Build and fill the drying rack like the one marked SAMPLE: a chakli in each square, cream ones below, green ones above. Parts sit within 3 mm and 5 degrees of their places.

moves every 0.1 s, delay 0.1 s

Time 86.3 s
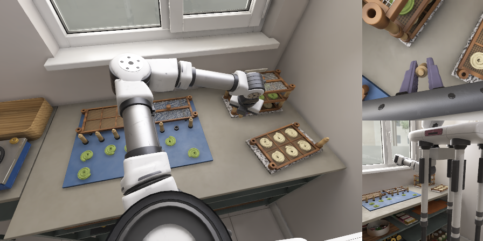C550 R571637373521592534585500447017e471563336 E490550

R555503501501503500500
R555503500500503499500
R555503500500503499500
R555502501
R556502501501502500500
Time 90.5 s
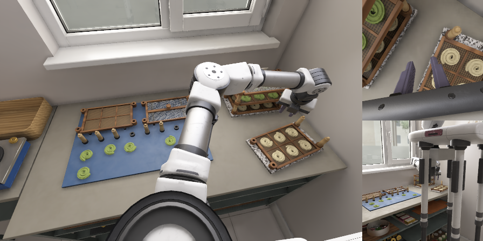C550 R614637373519594528583500445030e514570339 E490550

R443501497496495503500
R443502498496495503500
R443502498496495502500
R444501498496495502500
R444500498496495502500
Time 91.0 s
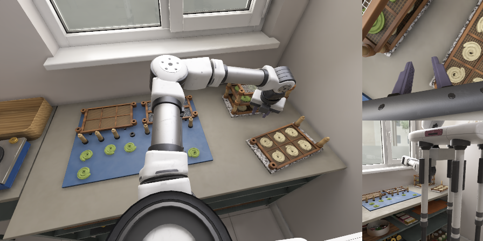C550 R584638372513596524588500453034e488566340 E490550

R444501497496495502500
R444501497496495502500
R444501498496495502500
R444501498496495502500
R444501498496495502500
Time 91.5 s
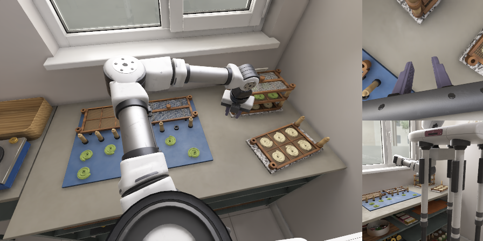C550 R557638371508598519592500460034e463563333 E490550

R444500498496495502500
R445500498496495501500
R445501497496496501500
R445501497496495501500
R445500498496495502500
